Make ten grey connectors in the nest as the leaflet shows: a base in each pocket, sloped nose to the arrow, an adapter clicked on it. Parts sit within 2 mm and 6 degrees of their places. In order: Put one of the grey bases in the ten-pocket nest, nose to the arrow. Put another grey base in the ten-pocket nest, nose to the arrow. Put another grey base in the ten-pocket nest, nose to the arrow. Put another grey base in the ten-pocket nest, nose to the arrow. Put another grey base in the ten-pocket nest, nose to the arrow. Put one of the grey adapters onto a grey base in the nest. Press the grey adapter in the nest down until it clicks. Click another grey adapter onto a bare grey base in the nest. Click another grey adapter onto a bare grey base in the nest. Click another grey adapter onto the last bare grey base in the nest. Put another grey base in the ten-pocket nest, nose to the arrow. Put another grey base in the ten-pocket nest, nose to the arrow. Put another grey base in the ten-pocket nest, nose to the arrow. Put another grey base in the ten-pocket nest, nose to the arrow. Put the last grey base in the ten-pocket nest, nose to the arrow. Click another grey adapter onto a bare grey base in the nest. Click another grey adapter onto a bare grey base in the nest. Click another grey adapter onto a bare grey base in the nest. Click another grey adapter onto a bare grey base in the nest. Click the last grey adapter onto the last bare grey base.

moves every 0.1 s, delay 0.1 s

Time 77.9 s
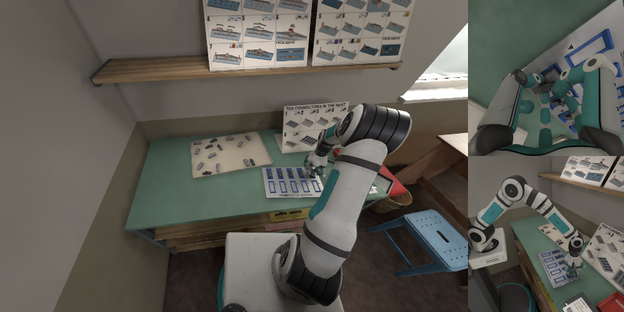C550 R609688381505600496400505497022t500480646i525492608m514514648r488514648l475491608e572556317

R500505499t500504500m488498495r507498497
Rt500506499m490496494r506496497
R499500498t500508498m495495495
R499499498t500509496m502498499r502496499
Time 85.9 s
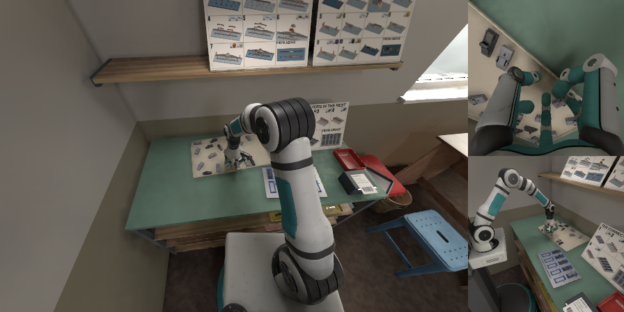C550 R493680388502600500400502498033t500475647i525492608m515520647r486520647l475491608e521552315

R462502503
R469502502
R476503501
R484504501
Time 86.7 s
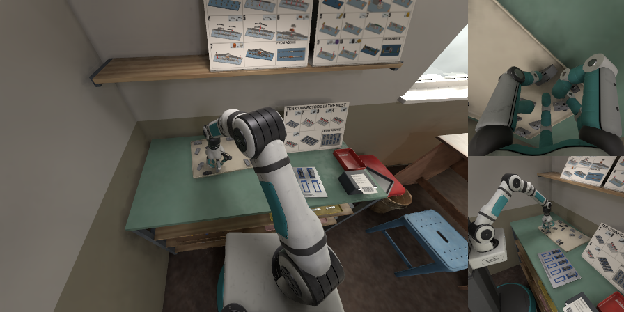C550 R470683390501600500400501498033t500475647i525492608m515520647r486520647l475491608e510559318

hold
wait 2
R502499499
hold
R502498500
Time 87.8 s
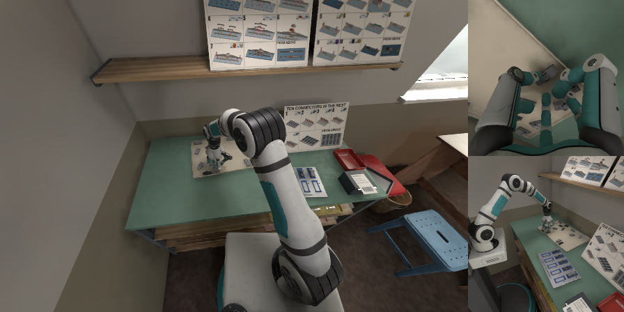C550 R471682390500600500400500498033t500475647i525492608m515520647r486520647l475491608e511559318

R500517499
R500514499
R501510499
R501506499
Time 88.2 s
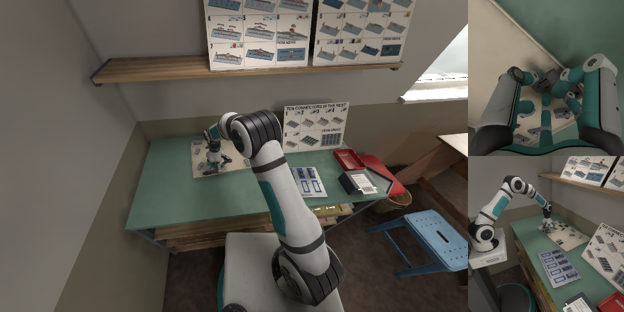C550 R470689390501600500400501498033t500475647i525492608m515520647r486520647l475491608e509563321

R501502499
hold
hold
hold
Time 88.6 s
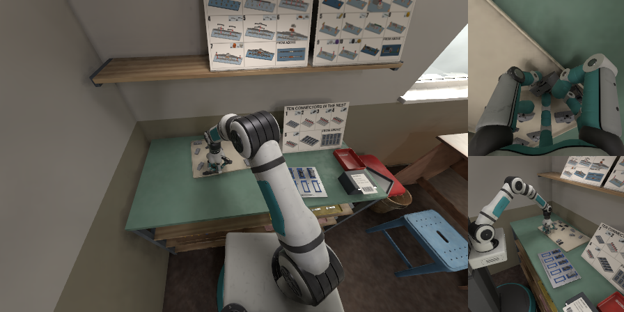C550 R470691390500600500400500498033t500475647i525492608m515520647r486520647l475491608e509564321

Rt500507500m495494499r504493500
hold
hold
Rt500502499m498497500r503497499
Rt500504498m497495500r504495498
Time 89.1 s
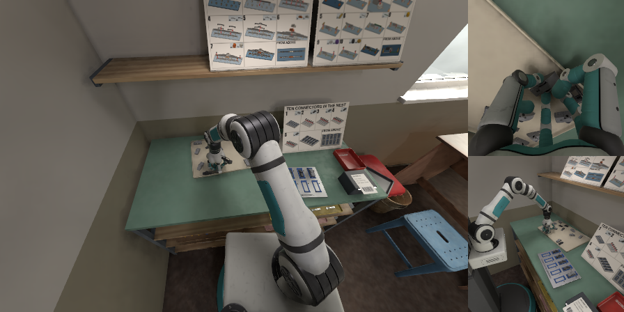C550 R470691390500600500400500498022t500480648i525492608m511515647r489515648l475491608e509564321

Rt500505497m496494499r505494497
Rt500507496m496493498r506492496
Rt500508495m496492496r505492496
Rt500510495m497493495r504492495
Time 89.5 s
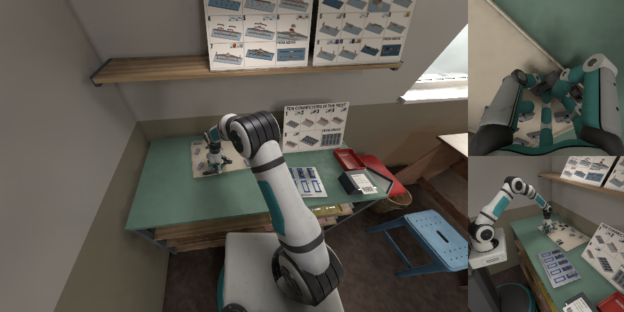C550 R470691390500600500400500498019t500480647i525492608m509513648r491514647l475491608e509564321

Rt500511495m499495496r503492495
hold
hold
R501491499
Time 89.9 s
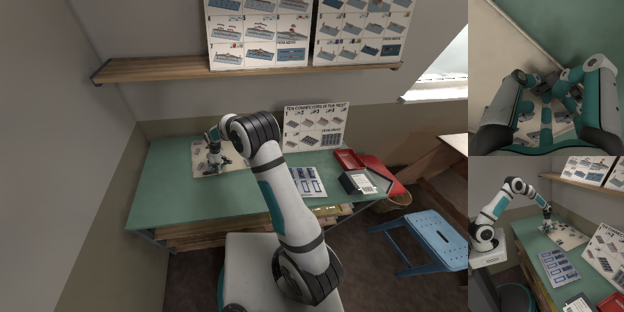C550 R470691390500600500400500498018t500480647i525492608m509513647r492513646l475491608e509564321

R502482499500501501500
R506477499500505501500
R512477499500511500500
R523482498500517500500
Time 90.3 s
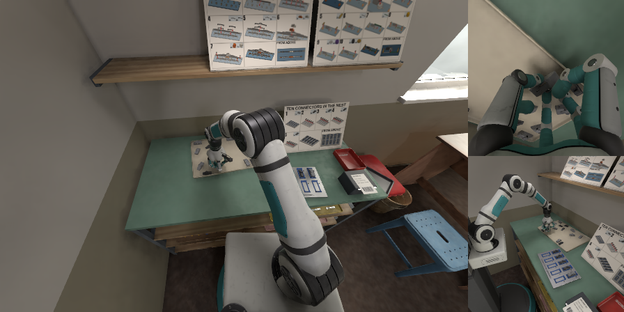C550 R471685390500600500400500501019t500481647i525492608m510513647r492514646l475491608e511560319

R534487496500523500500
R543492496500530500500
R547496496500536500500
R549498495500538500500
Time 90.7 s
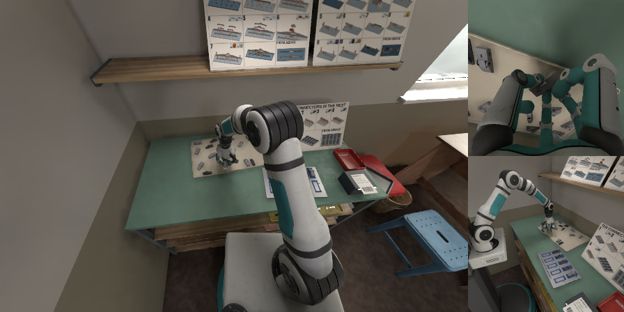C550 R487680389500600500409500541019t500481647i525492608m510513647r492514646l475491608e518554316

R549498495500538500500
R549499495500538500500
R549499495500538499500
R549499496500538499500
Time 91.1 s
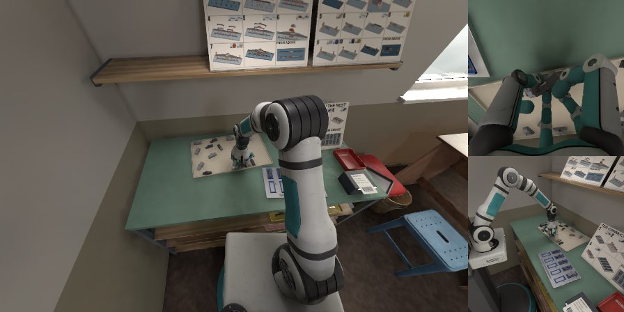C550 R505680388499600500440499580019t500481647i525492608m510513647r492514646l475491608e527549314

R549499496500537500500
R549499495500537500500
R549499495499538500500
R549499495500538500500
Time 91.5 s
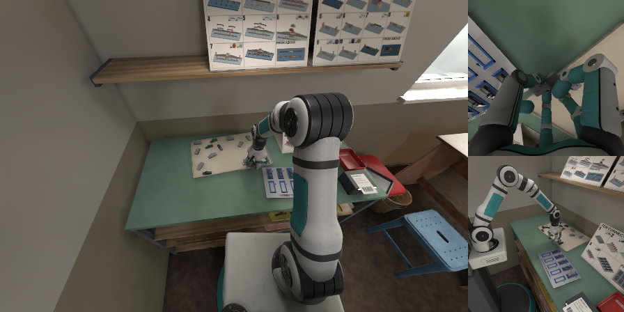C550 R528680386499600500499500600019t500481647i525492608m510513647r492514646l475491608e536546313

R549499496500538500500
R549499496500538499500
R549500495500538499500
R549499495500538500500
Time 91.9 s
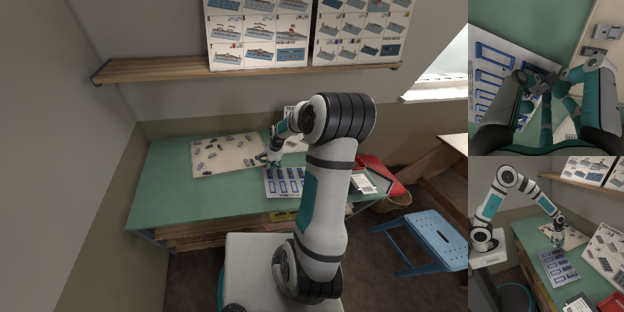C550 R549680385500600500553500585019t500481647i525492608m510513647r492514646l475491608e545546312

R549499495500538500500
R549499495500537500500
R549500495500537500500
R546500496500533499500
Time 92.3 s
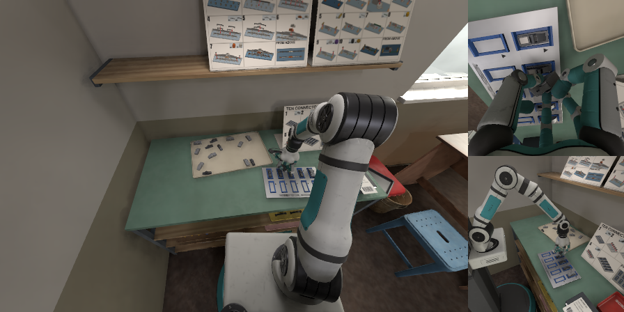C550 R570680383499600501590501543019t500481647i525492608m510513647r492514646l475491608e553546311

R542500497500527499500
R537501496500520500500
R532502496500514500500
R525503497500507499500
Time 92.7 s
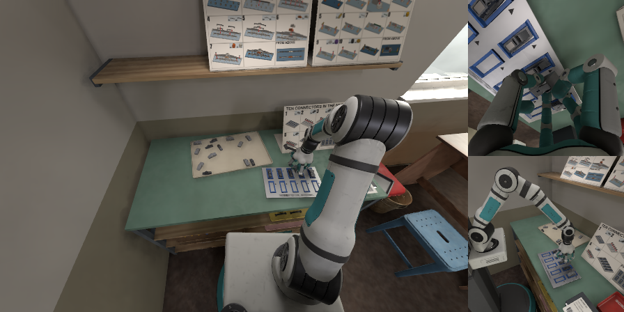C550 R587680381499600501600501507019t500481647i525492608m510513647r492514646l475491608e561548311

R519503498
R514503498
R509502498
hold
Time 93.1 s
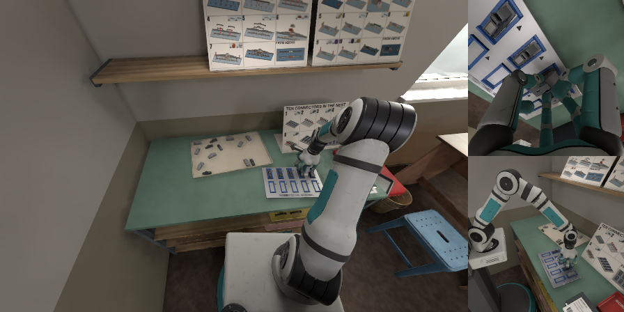C550 R595682381499600501600500503019t500481647i525492608m510513647r492514646l475491608e565550312

R501499499
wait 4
R499500500
hold
R499499499
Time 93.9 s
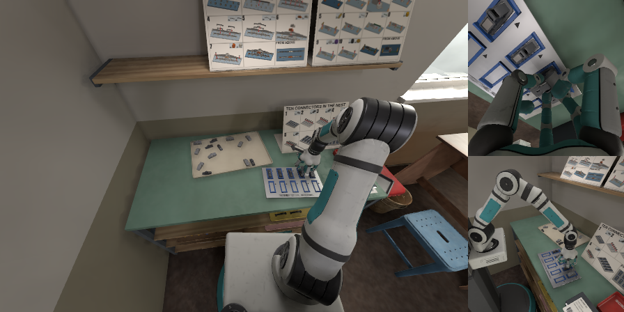C550 R596682381500600501600500503019t500481647i525492608m510513647r492514646l475491608e566550312

hold
hold
R501500498498501502500
R502502498496501503500
R502504499
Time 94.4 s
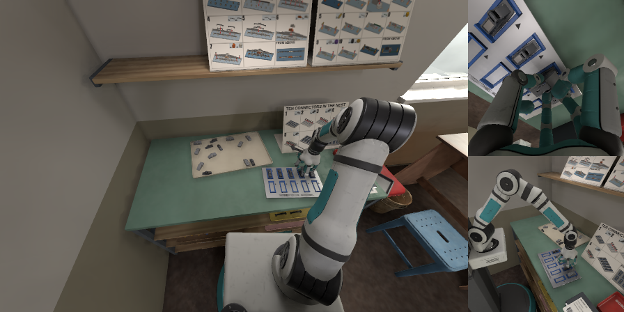C550 R595682381499600499600501503019t500481647i525492608m510513647r492514646l475491608e566550313

R500505499
R500505499
R500505499
R500503499
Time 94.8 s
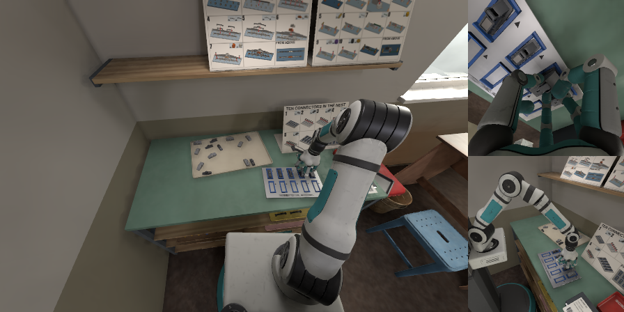C550 R596685380497600497600503502019t500481647i525492608m510513647r492514646l475491608e567552314

hold
R500499499500501500500
R500499499
hold
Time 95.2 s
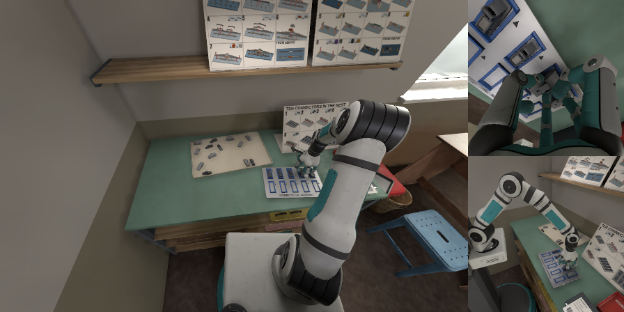C550 R596685380497600497600503502019t500481647i525492608m510513647r492514646l475491608e567553315

R500500499
R500503499
R500507499
R500509499
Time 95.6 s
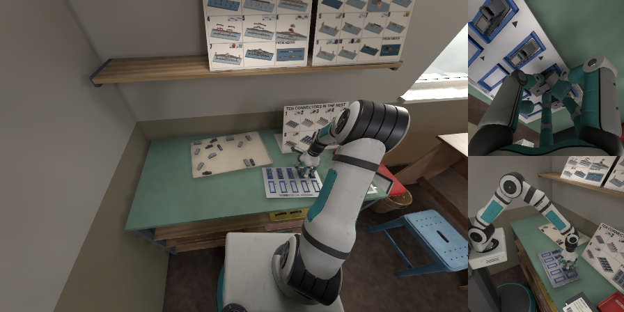C550 R596687380497600497600503501019t500481647i525492608m510513647r492514646l475491608e567553315

R500507499
R500505499
R500504499
R500502499t500501500m500500501r498500501
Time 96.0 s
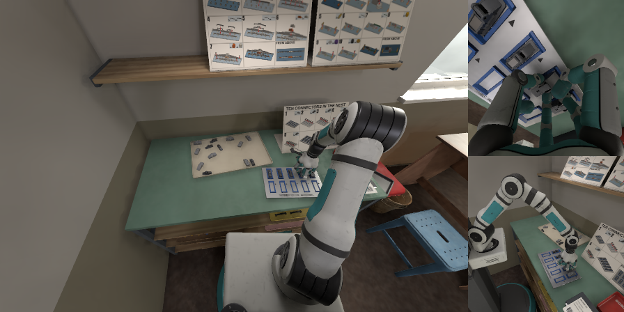C550 R596689380497600497600503501018t500481647i525492608m509513646r492513646l475491608e568554317

R500500499t500502500r497499502
Rt500504499r495499502
Rt500506498m501498500r496497501
Rt500507497m501497499r497496499
Rt500508496m501496499r499495498
Rt500496498m506505500r494503499
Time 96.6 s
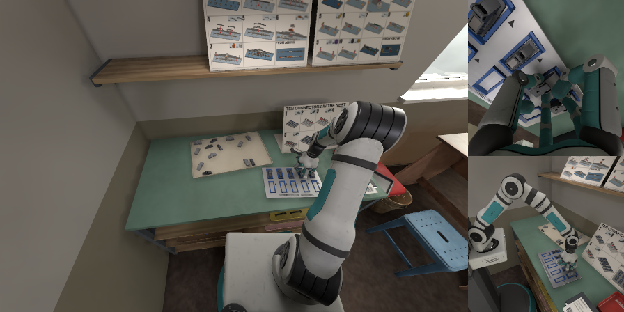C550 R596689381497600497600503502020t500481647i525492608m509514647r489514648l475491608e568554317

Rt500488498m507506500r492505500
Rt500489497r493505499
Rt500488500m505507499r496506501
Rt500498502m503507500r501503501
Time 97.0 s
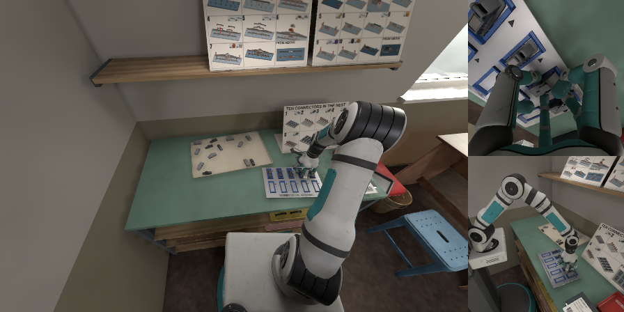C550 R596689380497600497600503501035t500472645i525492608m514518647r483518647l475491608e568554317

Rt500503502m501503500r502502500
Rt500506501m499500501
hold
hold
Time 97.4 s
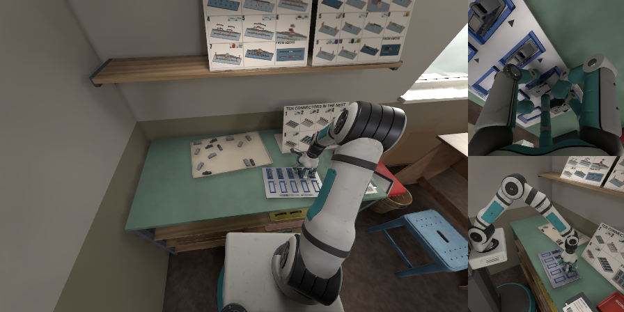C550 R596689380497600497600503501040t500471647i525492608m517523647r484521647l475491608e568554317

Rt500501500
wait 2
R500489499
R498480500
R491477505501498500500
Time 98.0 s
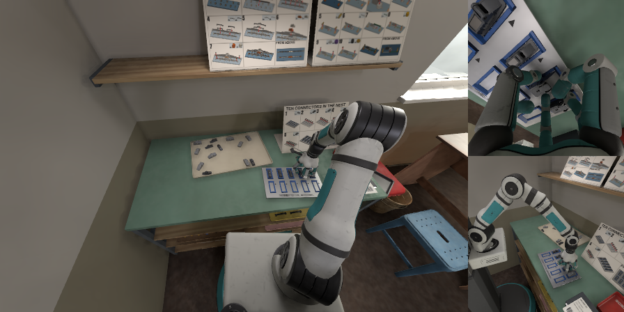C550 R596688380497600497600503501037t500474647i525492608m516522647r484521647l475491608e568554316

R481481510501497500500
R470488518502496500500
R461494524502494500500
R455498529503492499500
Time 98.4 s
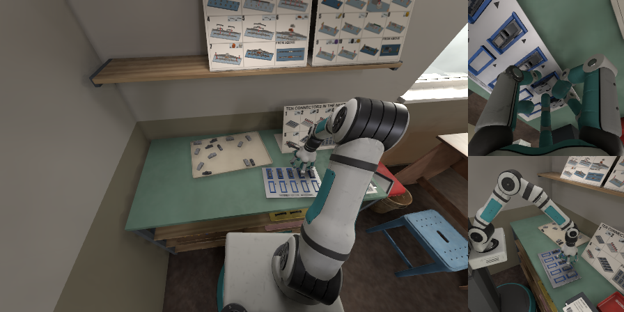C550 R588680385497600499600503505037t500474647i525492608m516522647r484521647l475491608e563550314

R451499532504492499500
R451499534504491500500
R453498536504491500500
R455499538505491499500
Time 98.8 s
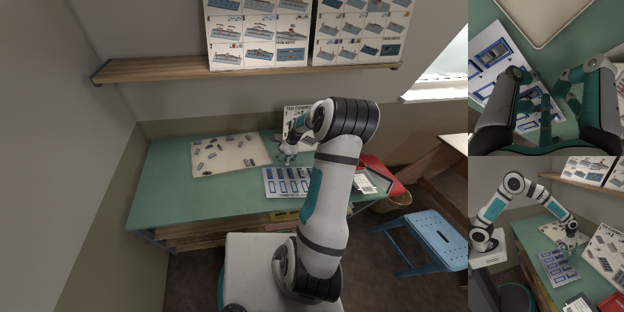C550 R568680399499600503598501518037t500474647i525492608m516522647r484521647l475491608e554553319

R456499540505491499500
R458499542504490499500
R461499545504490499500
R463499547505491499500
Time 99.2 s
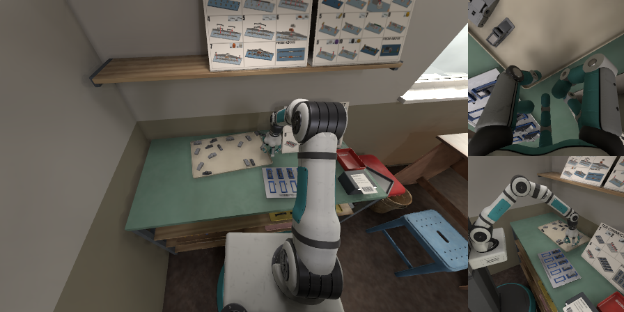C550 R549680417500600508595497531037t500474647i525492608m516522647r484521647l475491608e546560327

R465499547505491499500
R469500545504492499500
R473500543503494499500
R477501538503495499500
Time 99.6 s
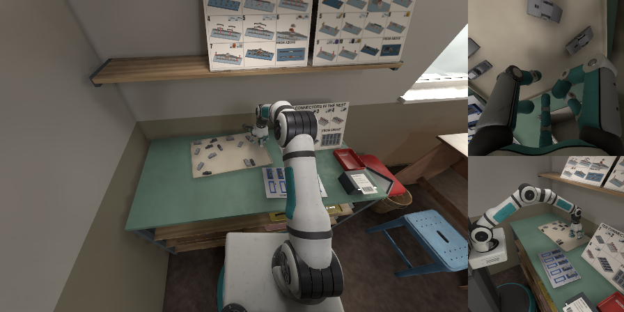C550 R534680437501599514590494543037t500474647i525492608m516522647r484521647l475491608e539573336

R481501534
R485502527502498500500
R489503521
R493503514
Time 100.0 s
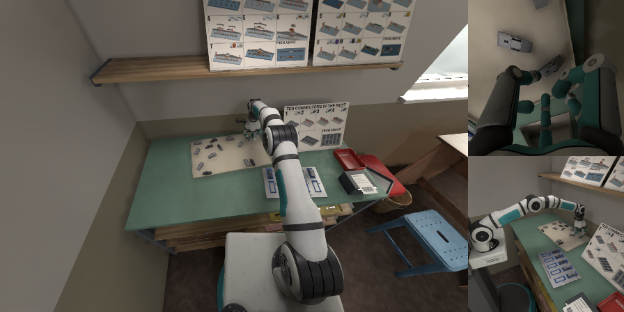C550 R525681452501599516588491548037t500474647i525492608m516522647r484521647l475491608e534592344

R495503509
hold
hold
hold
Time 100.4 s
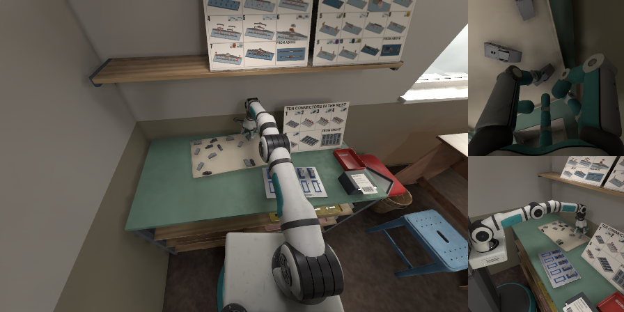C550 R522682457501599516587491548037t500474647i525492608m516522647r484521647l475491608e533603346

hold
R501499499
hold
R501503498
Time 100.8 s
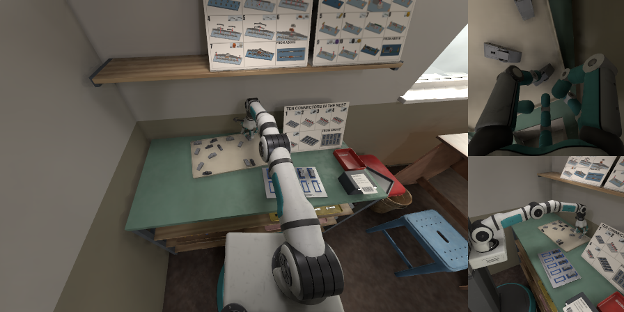C550 R522682457501599517587491548037t500474647i525492608m516522647r484521647l475491608e533603346

R501511498500501500500
R501517498
R501517499
R501511499
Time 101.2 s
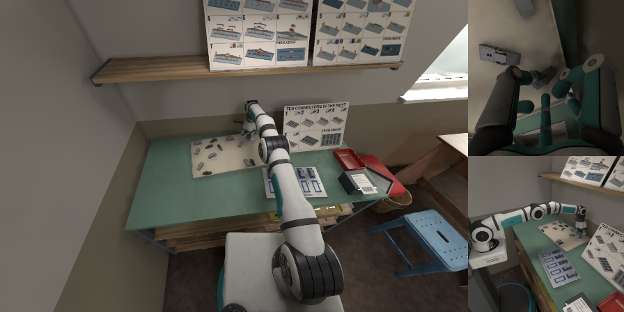C550 R522687457501599516588491547037t500474647i525492608m516522647r484521647l475491608e533606347

R501507498
R501503498
hold
hold
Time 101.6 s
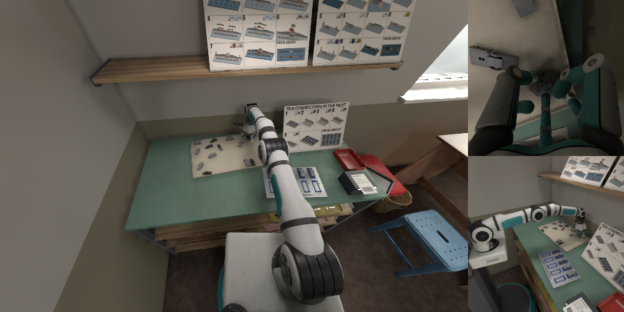C550 R522691457501599516588491547037t500474647i525492608m516522647r484521647l475491608e533608347

hold
hold
hold
R502498498
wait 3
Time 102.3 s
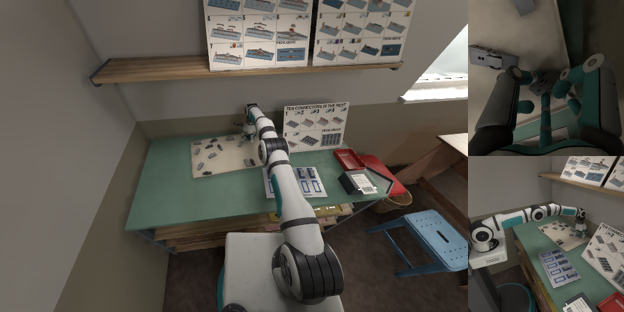C550 R522691457501599517588491547037t500474647i525492608m516522647r484521647l475491608e533608347

Rt500508500m495492500r506493500
hold
Rm495492499r506493499
Rm497496499
Rt500503499m496496498r503496498
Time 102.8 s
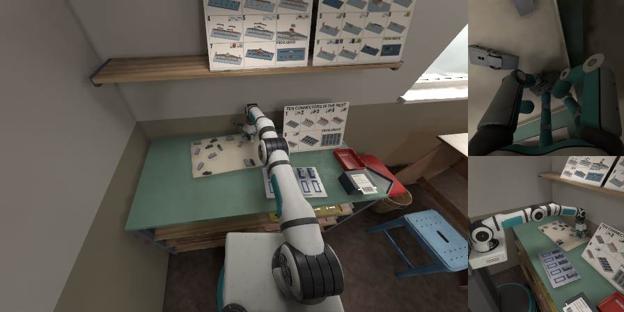C550 R522691457501599517588491547023t500480647i525492608m512516648r489516648l475491608e533608347

Rt500505499m495494498r504494498
Rt500507498m495493497r504493497
Rt500508497m495492497r504492497
Rt500510495m496492496r504491496
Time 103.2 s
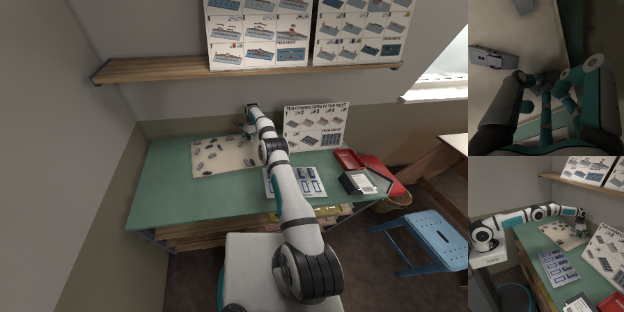C550 R522691457501599517588491547020t500480648i525492608m509514647r491514647l475491608e533608347

Rt500511494m497492495
hold
hold
R501489498
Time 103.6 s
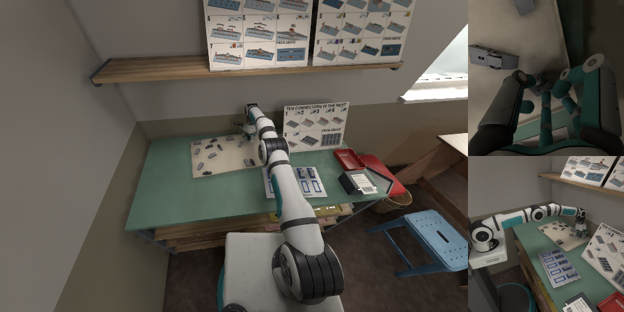C550 R522691457501599516588491547019t500480647i525492608m509513647r491513647l475491608e533608347

R502479497
R507474491500502500500
R513477481500503500500
R520483473500504500500
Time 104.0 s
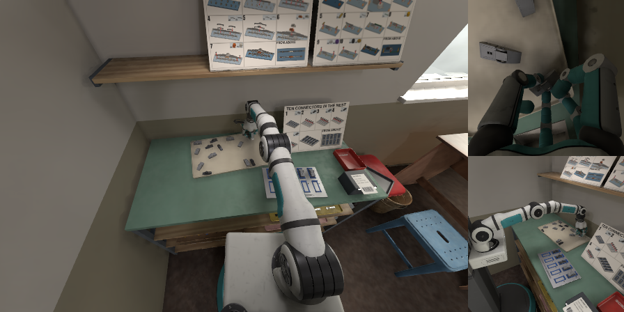C550 R523684455501599516588491546018t500480647i525492608m509513647r491513647l475491608e533600346

R525490467499506500500
R530495461499507500500
R534497454500509500500
R537498450500510500500
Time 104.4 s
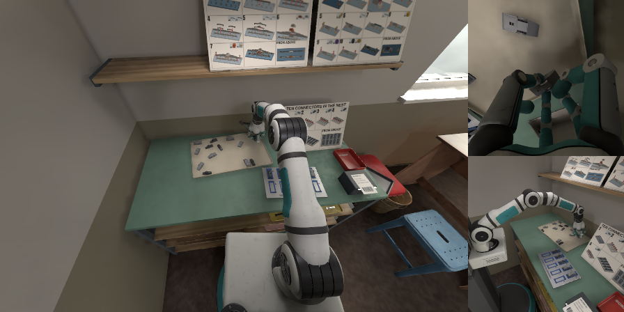C550 R533680442503599516592491539018t500480647i525492608m509513647r491513647l475491608e538577338

R538499448499510500500
R538500449499511500500
R538500449499511500500
R538499449499510500500
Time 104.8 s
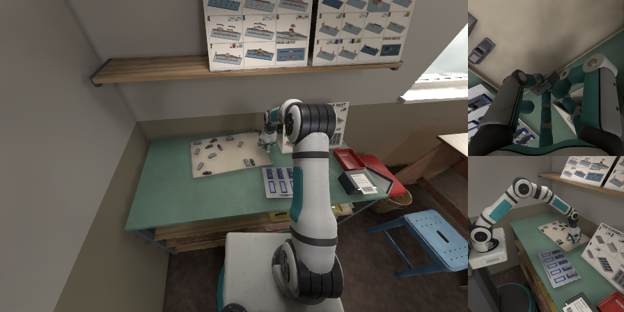C550 R549680421505599516597491524018t500480647i525492608m509513647r491513647l475491608e544560327

R538499449499510500500
R536499451500510500500
R534499455500508500500
R530500460499506499500
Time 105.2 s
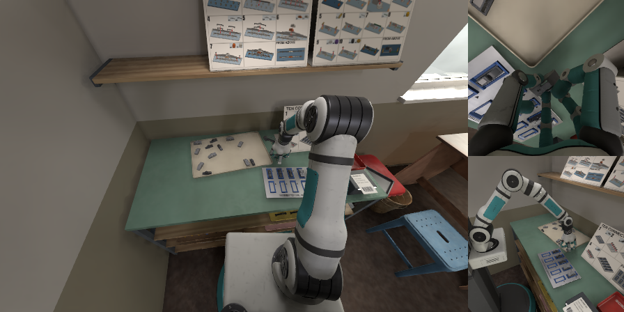C550 R563680402507599515599492511018t500480647i525492608m509513647r491513647l475491608e550549316

R526501465499505499500
R521502470
R518503476500501500500
R513503482
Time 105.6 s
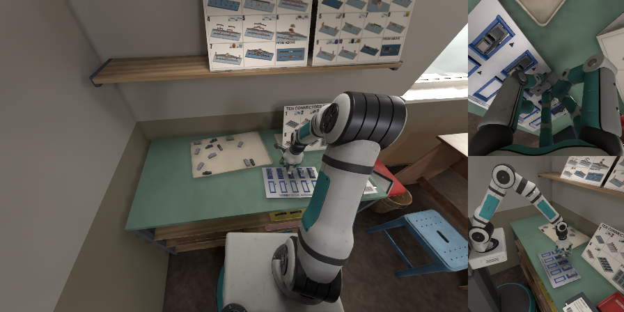C550 R576680385509599515600491502018t500480647i525492608m509513647r491513647l475491608e554544308

R509502488
R505501493
hold
hold
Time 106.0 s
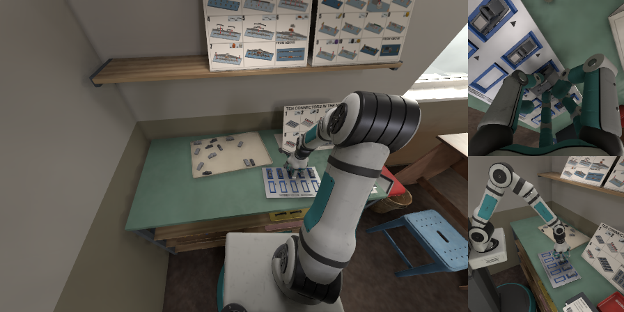C550 R580682379508599514600491502018t500480647i525492608m509513647r491513647l475491608e556543306

hold
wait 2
R500499500
hold
hold
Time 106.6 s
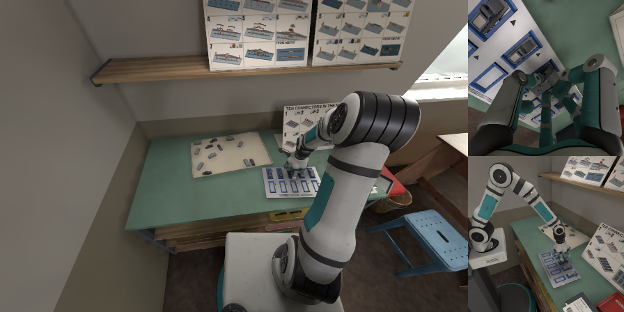C550 R580682379509599514600491502018t500480647i525492608m509513647r491513647l475491608e556543306

R500500499
R500500499498500503500
R501500500496500506500
R501500500496500506500
R500501500498500504500
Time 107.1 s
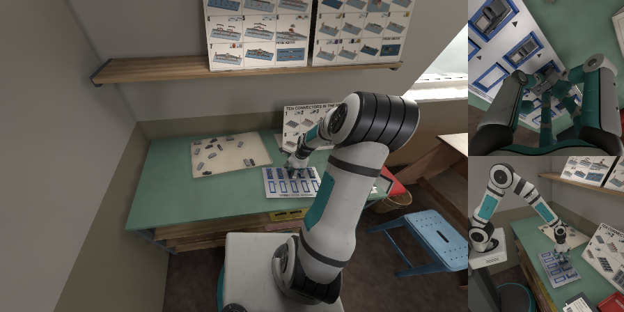C550 R580682380505599511600495502018t500480647i525492608m509513647r491513647l475491608e557544307

R500503500
R501505499
R501506499
R500505499
